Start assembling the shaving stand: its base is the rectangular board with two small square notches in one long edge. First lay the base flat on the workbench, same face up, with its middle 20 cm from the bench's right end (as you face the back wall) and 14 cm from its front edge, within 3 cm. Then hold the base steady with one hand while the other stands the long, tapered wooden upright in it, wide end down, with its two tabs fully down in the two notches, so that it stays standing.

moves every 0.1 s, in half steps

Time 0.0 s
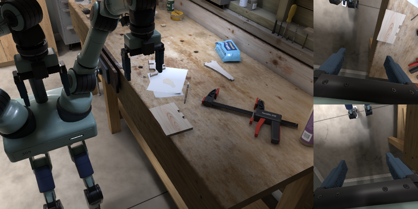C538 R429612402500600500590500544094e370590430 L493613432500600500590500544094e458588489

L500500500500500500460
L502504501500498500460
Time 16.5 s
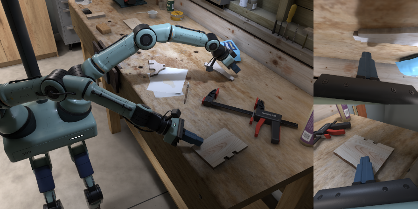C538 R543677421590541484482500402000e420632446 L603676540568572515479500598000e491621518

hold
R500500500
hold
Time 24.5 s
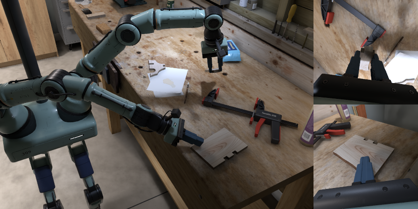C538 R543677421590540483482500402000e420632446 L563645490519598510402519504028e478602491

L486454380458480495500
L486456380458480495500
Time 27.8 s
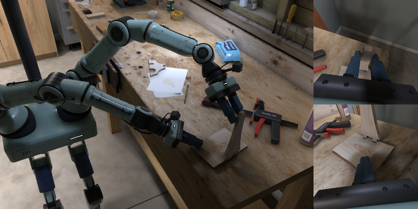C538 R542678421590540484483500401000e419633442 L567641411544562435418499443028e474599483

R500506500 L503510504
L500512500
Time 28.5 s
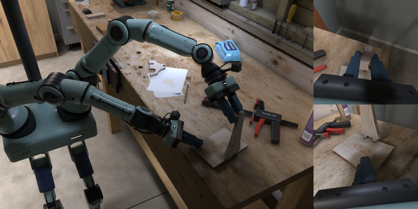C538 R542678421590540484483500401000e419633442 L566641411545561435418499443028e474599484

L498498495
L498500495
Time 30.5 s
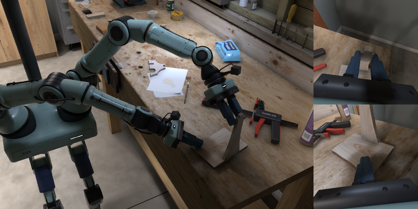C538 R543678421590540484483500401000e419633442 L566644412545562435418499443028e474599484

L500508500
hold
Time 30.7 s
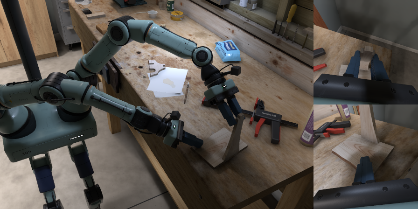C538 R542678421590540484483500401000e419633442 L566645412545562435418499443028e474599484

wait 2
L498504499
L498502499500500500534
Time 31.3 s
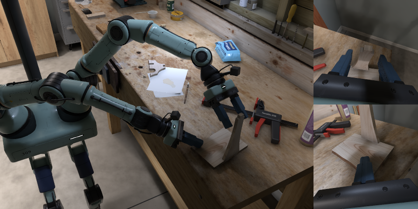C538 R543678421590540484483500401000e419633442 L566645412545562435418499443062e474599484

hold
L502498501
L497492507
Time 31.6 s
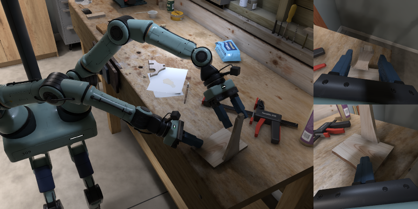C538 R543678421590540484483500401000e419633442 L566645412545562435418499443062e474599484

L490482515
R498500499 L482464529
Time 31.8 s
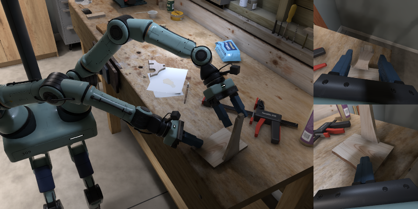C538 R543678421590540484483500401000e419633442 L566644413545562435418499443062e473598485

R496492500 L472448540
R488476503 L468438549
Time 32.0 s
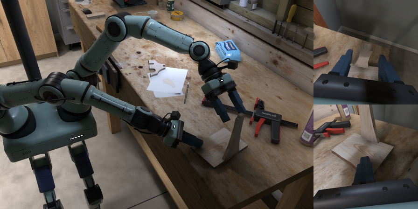C538 R542678421590540484483500401000e419632442 L564640416545562435418499443062e471596487

R476456504 L465438550
R457440506 L470448543
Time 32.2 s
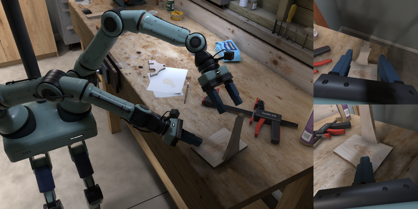C538 R541675421590540484483500401000e418629442 L561635420545562435418499443062e467593490

R445434509 L478460532
R447442510 L487478518
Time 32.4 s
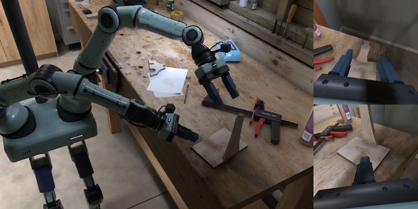C538 R537670421590540484483500402000e413622439 L559631423545561435418499443062e464591493

R458456509
R475474506
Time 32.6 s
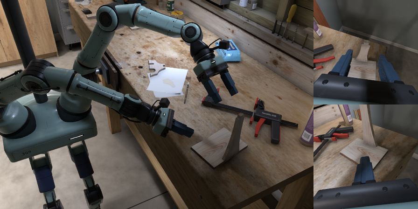C538 R533666422590540484483500401000e409617438 L558629424545562435418499443062e464591493

R488488503
hold
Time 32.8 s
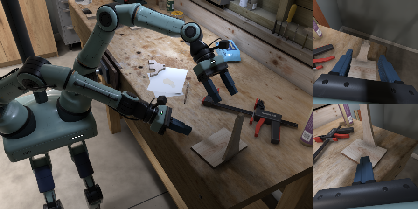C538 R531664423590540484483500401000e408615437 L558629424545562435418499443062e464591493

hold
hold
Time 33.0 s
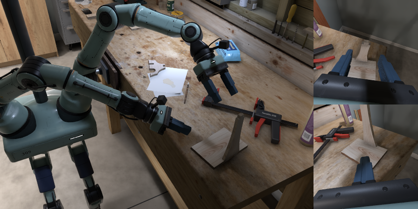C538 R531664423590540484483500401000e408615437 L558629424545562435418499443062e464591493

R500500500500500500540
R500500500500500500540
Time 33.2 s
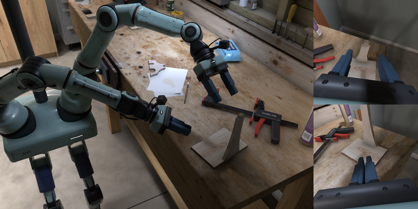C538 R531664423590540484483500401022e408615437 L558629424545562435418499443062e464591493

R500500500500500500540
R500500500500500500525
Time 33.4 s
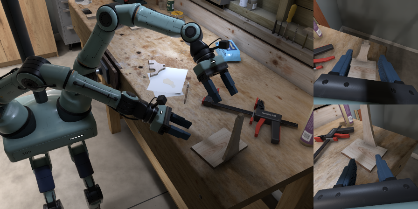C538 R531664423590540484483500401060e408615437 L558629424545562435418499443062e464591493

hold
hold
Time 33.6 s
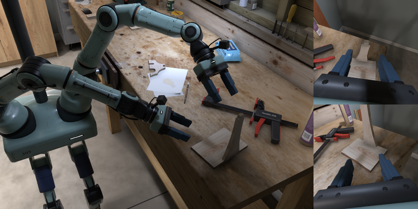C538 R531664423590540484483500401062e408615437 L558630424545562435418499443062e464591493

hold
hold
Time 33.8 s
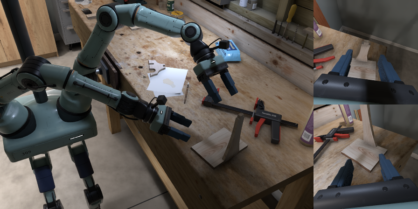C538 R531664423590540484483500401062e408615437 L558630424545562435418499443062e464591493

hold
hold
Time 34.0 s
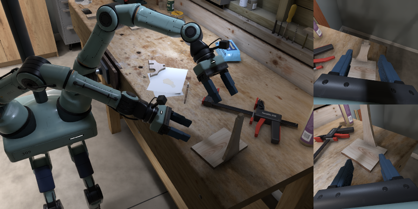C538 R531664423590540484483500401062e408615437 L558630424545562435418499443062e464591493

hold
hold
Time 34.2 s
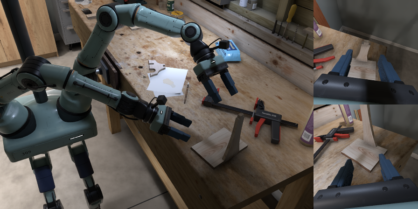C538 R531664423590540484483500401062e408615437 L558630424545562435418499443062e464591493

done
